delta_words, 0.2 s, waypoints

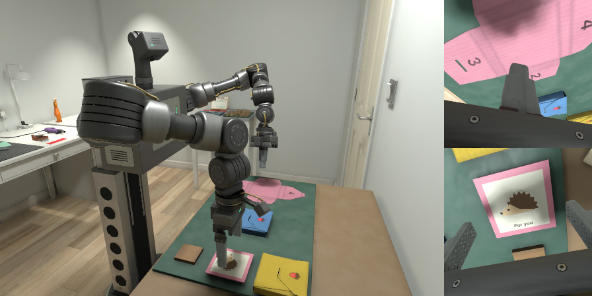R 15 446 559, 0 100 1, -34 1 -94, 110. L 160 419 1019, -7 94 -33, 65 -21 -73, 0. Base. Camera 521, 0 32 95, 100 1 0

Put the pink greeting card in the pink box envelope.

R near 1 tipaway 0 L right 27 up 3 away 57 tipaway 4 ccw 14 tipleft 5 open 1 B500500500
